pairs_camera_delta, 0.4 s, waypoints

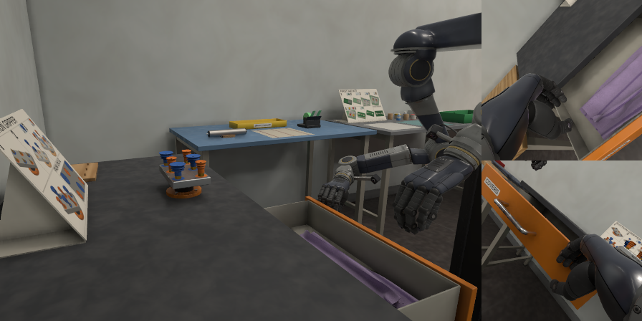R 299 174 1055, -30 92 -26, -44 -38 -82, 33, tips 15 23 124, 21 70 126, 4 70 125, -12 70 121, -26 72 109. L 341 121 644, -7 97 22, 97 2 24, 32, tips 15 -23 124, 21 -70 125, 4 -70 125, -12 -71 122, -28 -73 109. Base. Camera 1213, 0 -97 -25

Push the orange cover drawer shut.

R: position x=-74 y=+11 z=-32 rotation rx=-3.5 ry=+7.3 rz=+5.3 grip=+1 thumb thumb_x=+0 thumb_y=+0 thumb_z=+0 middle middle_x=+0 middle_y=-1 middle_z=+0 ring ring_x=-1 ring_y=+2 ring_z=+1 little little_x=-2 little_y=+1 little_z=+0 | L: position x=-1 y=+0 z=+0 rotation rx=+0.1 ry=+0.0 rz=-0.1 grip=-1 thumb thumb_x=+0 thumb_y=+0 thumb_z=+0 index index_x=+0 index_y=-1 index_z=+0 middle middle_x=+0 middle_y=+0 middle_z=+0 ring ring_x=+0 ring_y=+0 ring_z=+0 little little_x=+0 little_y=+1 little_z=+0 | base forward=+0 left=+0 turn_left=+0.0
